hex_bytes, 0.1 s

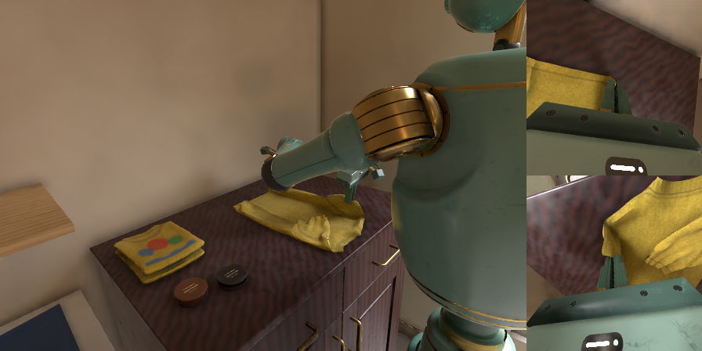R 247 417 870, -5 98 19, -72 10 -69, 4. L 12 441 1095, -30 80 53, 71 -19 68, 3. Base. Camera 487, -2 35 94, 100 6 0

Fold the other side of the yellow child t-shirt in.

7F58677DE82B8087F6F4C8117CD7F37BE8007CFF2D800800800
